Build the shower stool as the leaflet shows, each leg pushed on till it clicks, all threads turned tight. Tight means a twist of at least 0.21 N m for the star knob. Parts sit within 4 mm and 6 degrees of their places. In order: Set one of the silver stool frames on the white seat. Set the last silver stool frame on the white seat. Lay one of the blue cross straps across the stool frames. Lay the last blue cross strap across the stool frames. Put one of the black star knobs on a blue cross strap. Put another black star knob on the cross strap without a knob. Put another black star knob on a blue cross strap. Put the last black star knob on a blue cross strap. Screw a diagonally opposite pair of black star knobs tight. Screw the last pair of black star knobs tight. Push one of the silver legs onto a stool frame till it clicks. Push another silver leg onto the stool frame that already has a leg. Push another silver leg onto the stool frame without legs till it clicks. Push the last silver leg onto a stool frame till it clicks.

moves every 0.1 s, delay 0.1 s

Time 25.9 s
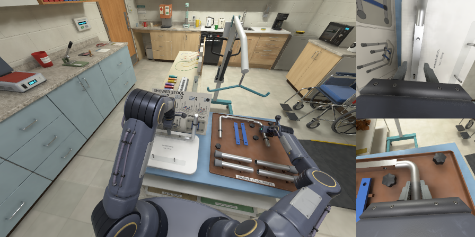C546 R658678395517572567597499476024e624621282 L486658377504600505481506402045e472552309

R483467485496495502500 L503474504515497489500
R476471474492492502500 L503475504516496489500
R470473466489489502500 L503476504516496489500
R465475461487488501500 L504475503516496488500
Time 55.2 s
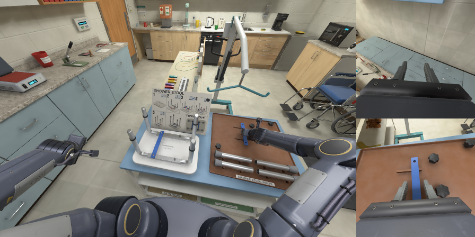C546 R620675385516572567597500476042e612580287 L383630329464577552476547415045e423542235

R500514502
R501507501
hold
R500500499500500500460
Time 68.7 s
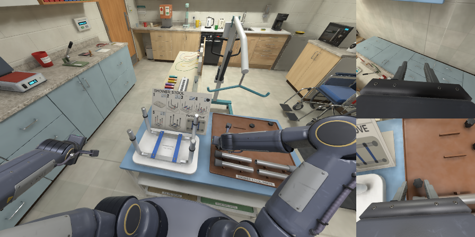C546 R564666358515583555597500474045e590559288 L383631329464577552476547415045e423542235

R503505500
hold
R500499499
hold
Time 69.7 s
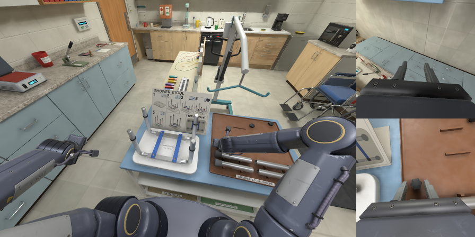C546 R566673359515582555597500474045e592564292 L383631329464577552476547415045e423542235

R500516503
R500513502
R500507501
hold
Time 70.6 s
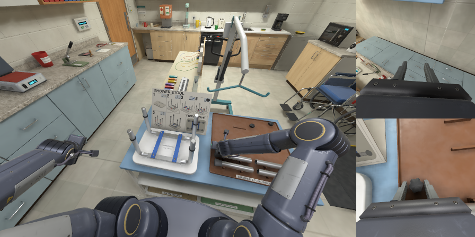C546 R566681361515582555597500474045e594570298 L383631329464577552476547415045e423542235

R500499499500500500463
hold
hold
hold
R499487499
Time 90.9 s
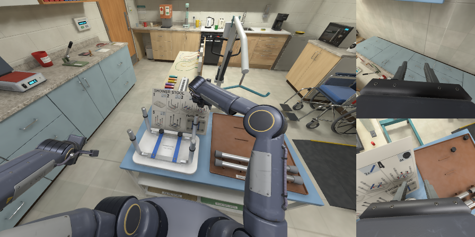C546 R546626396537586535584485447045e563566308 L383630329464577552476547415045e423542235

R554518504502503499500
R554520504503502499500
R554521503504502500500
R553522502504502500500
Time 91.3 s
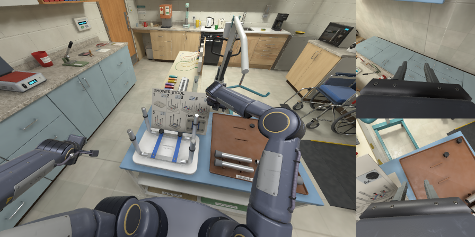C546 R569634399540585536581486444045e574568306 L383630329464577552476547415045e423542235

R553523502505502500500
R551523502506501501500
R553524502507501501500
R552524502507501501500
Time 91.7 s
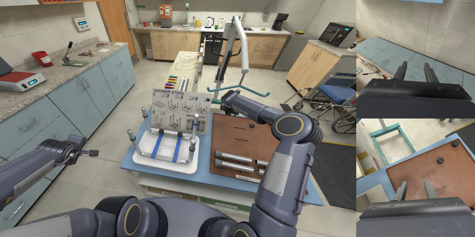C546 R592644400540582540580490441045e585571304 L383630329464577552476547415045e423542235

R550525502506501501500
R551524502506500501500
R552524502505500501500
R550524502503500501500
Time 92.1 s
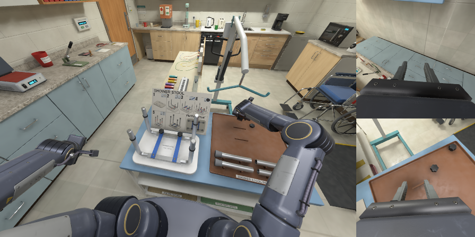C546 R614655401539579547579497439045e595577302 L383630329464577552476547415045e423542235

R550525503502500500500
R543521503502500500500
R534516503
R522511502
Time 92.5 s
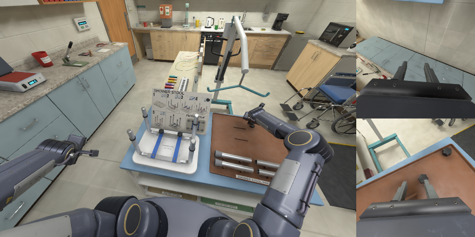C546 R634665402539577550579500439045e603589301 L383630329464577552476547415045e423542235

R514508501
R506503501
hold
R499499499
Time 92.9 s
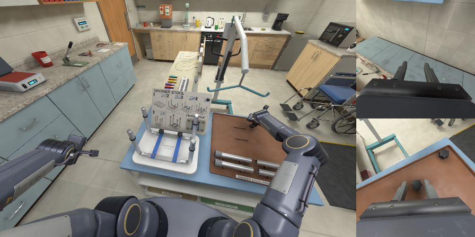C546 R641669403539577550579500439045e606595302 L383630329464577552476547415045e423542235

hold
hold
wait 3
R498499500
hold
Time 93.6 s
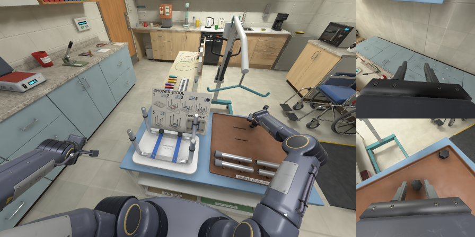C546 R641669403539577550579500439045e606595302 L383630329464577552476547415045e423542235

hold
hold
R501506500
R502513502
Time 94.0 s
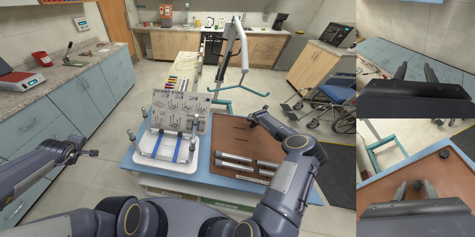C546 R641669404539577550579500439045e605596303 L383630329464577552476547415045e423542235

R502518502
R502518502
R501516502
R501514502
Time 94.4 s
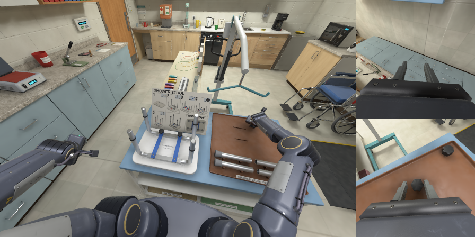C546 R642676405539577550579500439045e605600304 L383630329464577552476547415045e423542235

R501507501
R500502499
hold
R500499499500500500460
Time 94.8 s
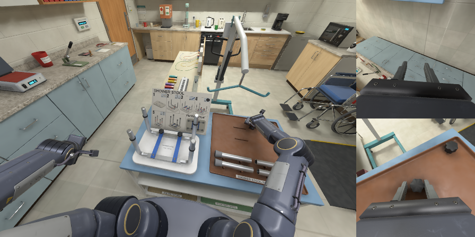C546 R642680405539577550579500439045e605604305 L383630329464577552476547415045e423542235

R500499500500500500460
R499499499500500500460
R499499499500500500463
hold
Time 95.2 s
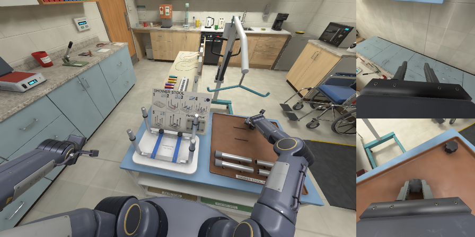C546 R642680405539577550579500439031e605604305 L383630329464577552476547415045e423542235

hold
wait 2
R498487498
R494475496
R481468490
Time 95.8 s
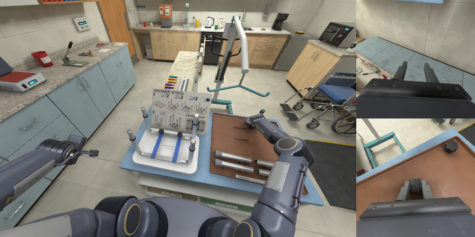C546 R642679405539577550579500439030e605603305 L383630329464577552476547415045e423542235

R467470482
R459470477499500499500
R457471477498500499500
R457471477498500498500
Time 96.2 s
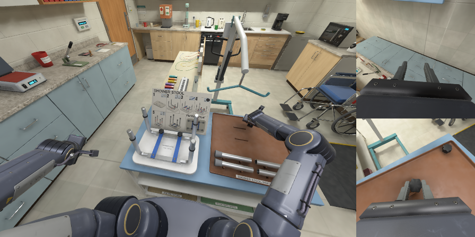C546 R630666399539577550579499439030e602585300 L383630329464577552476547415045e423542235

R457472477497500498500
R455472477497499498500
R454473477496499498500
R454473476496498497500
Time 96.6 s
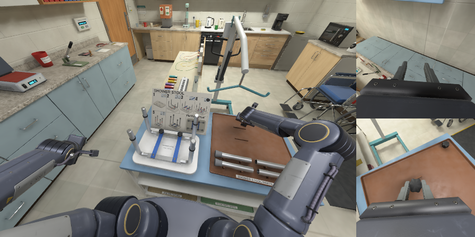C546 R612654390541577548580495440030e595569295 L383630329464577552476547415045e423542235

R454474477496497497500
R454475477497496498500
R454476478497496499500
R452476478497495499500
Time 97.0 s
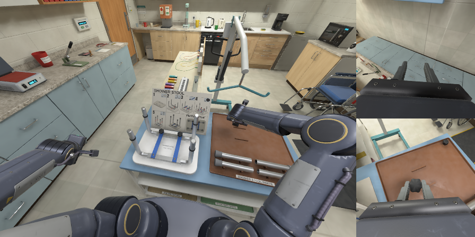C546 R592644381542578546582489443030e588558289 L383630329464577552476547415045e423542235

R453477478496494499500
R451478478497493500500
R452479478497493500500
R451480478498492501500
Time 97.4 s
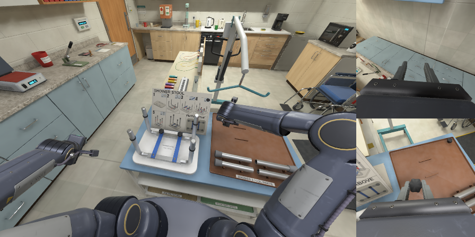C546 R569633371539580546587486452030e581550283 L383630329464577552476547415045e423542235

R450481478498491501500
R450483477498491501500
R450485477498490501500
R448486478499489502500
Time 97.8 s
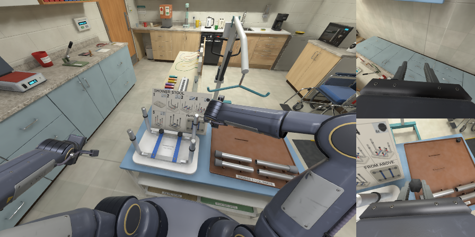C546 R551626363533581548592485463030e578547280 L383630329464577552476547415045e423542235

R448489478499488502500
R447493477499488503500
R447495478500487503500
R445499477500486503500
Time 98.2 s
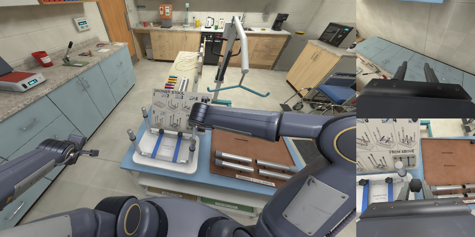C546 R528621354522583552597487479030e573544279 L383630329464577552476547415045e423542235

R446502477501485503500
R447507478501484503500
R448512478501483503500
R449519478501482504500
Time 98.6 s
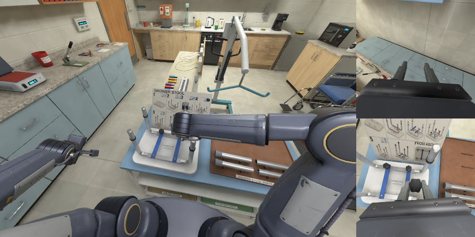C546 R505622345507583556600491500030e566544281 L383630329464577552476547415045e424542235

R451524479501482504500
R455530481502482504500
R459534483503482504500e479513522
R464539485503482505500
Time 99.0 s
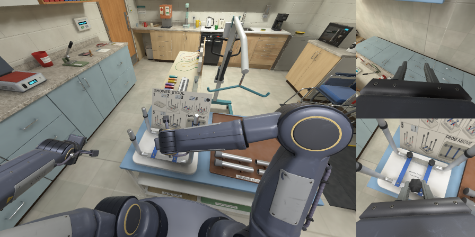C546 R484633337488581557596496526030e558547288 L383630329464577552476547415045e424542235

R469541487502483504500
R477538489502486503500
R484531492502489503500
R490522496501493502500
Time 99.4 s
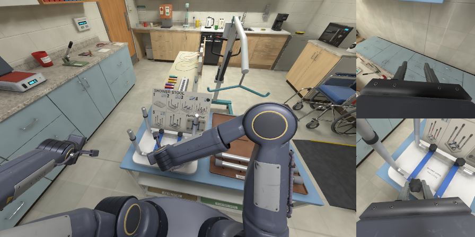C546 R470649332471578555587499548030e548554298 L383630329464577552476547415045e424542235

R495513499500496501500
R498506500
hold
R501499499501500500500
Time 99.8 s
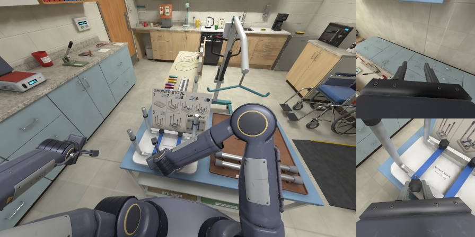C546 R467656331465578553584500555030e545559302 L383630329464577552476547415045e424542235

hold
hold
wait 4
R502499500
hold
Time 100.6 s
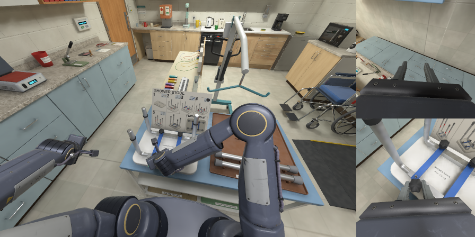C546 R467656331465577553584500555030e545559303 L383630329464577552476547415045e424542235

hold
R501500499
hold
R500500500
R495502508
R490505516
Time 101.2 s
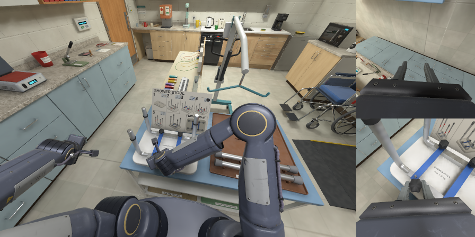C546 R467657331465577553584500555030e545559303 L383630329464577552476547415045e424542235

R489507517
R490508514
R493509510500500500500
R496511506
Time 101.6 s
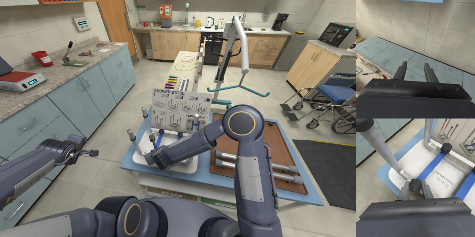C546 R462660338465577553584500555030e542563306 L383630329464577552476547415045e424542235

R499511502
R500511500
R501507499
hold
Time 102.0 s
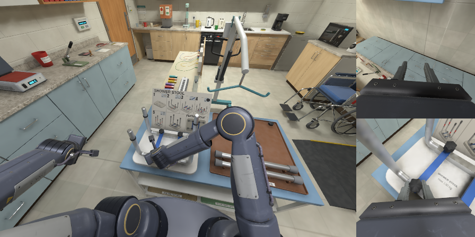C546 R461664340465577553584500555030e540567309 L383630329464577552476547415045e424542235

hold
R501499499
hold
R501503499
R501506499500500500514
R501505499
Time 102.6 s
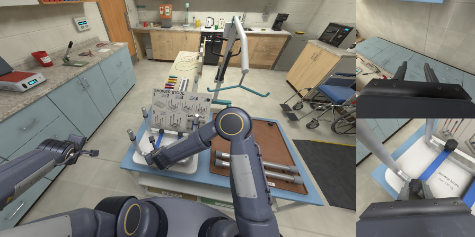C546 R461666340465577553584500555031e539568309 L383630329464577552476547415045e424542235

hold
hold
hold
hold
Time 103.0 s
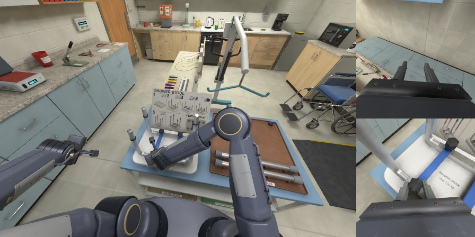C546 R461667340466578553584500555043e539569310 L383631329464577552476547415045e424542235

R501497498
R503489496
R504481494
R505475492
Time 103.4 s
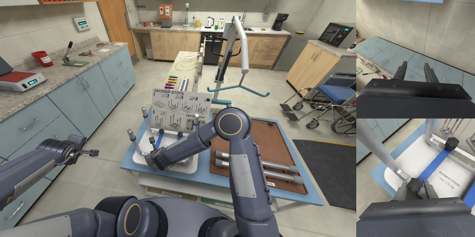C546 R462666339466578553584500555044e540568309 L383630329464577552476547415045e424542235

R506473492
R510472501
R514472512
R520469523
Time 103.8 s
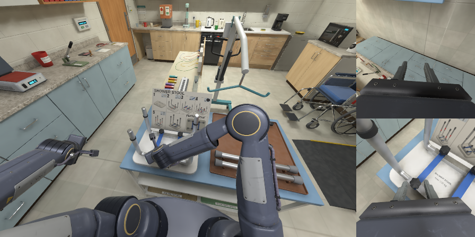C546 R465654339465577553584500555044e547558302 L383630329464577552476547415045e424542235

R525465529499501500500e533490490
R529463533499502500500e535493491
R532464534498503499500e534496492
R533467533498503499500e531499493
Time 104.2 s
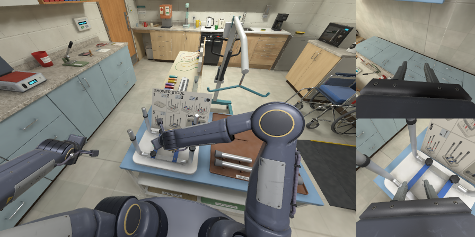C546 R474641349466578553584500554044e558555299 L383630329464577552476547415045e424542235

R535468533498504499500e529502495
R539471533498505499500
R541474532498505499500
R544478532499505499500
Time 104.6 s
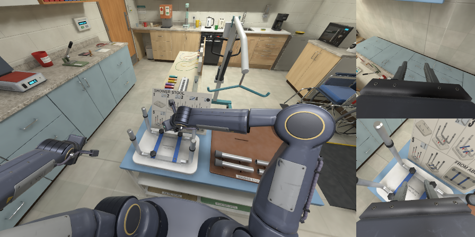C546 R489628364470580552587501548044e570555296 L383630329464577552476547415045e423542235

R545482530499506499500
R548486530499506499500
R549491528499506499500
R551496526499507499500
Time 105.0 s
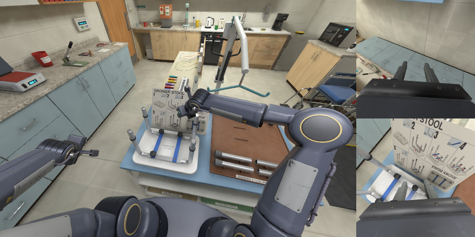C546 R508620377476582552591501541044e579557295 L383630329464577552476547415045e423542235

R552500525500507499500
R553504524500507499500
R553508522500508499500
R554512520501508500500
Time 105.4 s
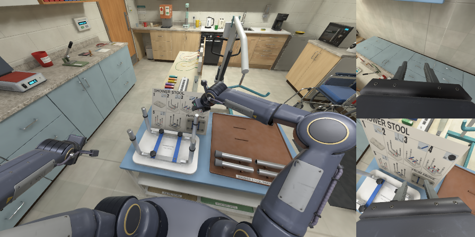C546 R529620388482583553595500532044e586561294 L383630329464577552476547415045e423542235

R553515519501508500500
R554517518501508499500
R551519517501508499500
R553522516502509499500
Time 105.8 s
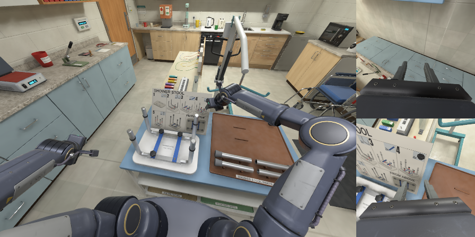C546 R552626396488582555598500521044e592566294 L383630329464577552476547415045e423542235

R551522515502509500500
R552523515502509500500
R549525514502509500500
R549526514503510499500
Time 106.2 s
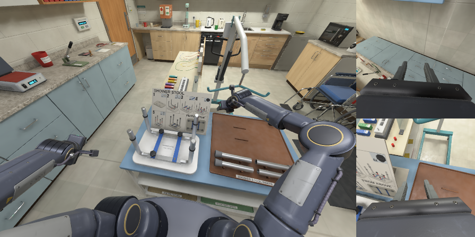C546 R574636403496581558600499508044e598572296 L383630329464577552476547415045e423542235

R550526514503510499500
R549526515503510500500
R549527515503510500500
R547526514503509500500
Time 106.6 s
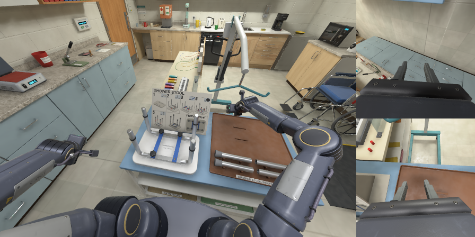C546 R595648410505579561600498494044e602581299 L383630329464577552476547415045e423542235

R545525514503509500500
R538522512503507500500
R528517509502505500500
R519511506502503500500
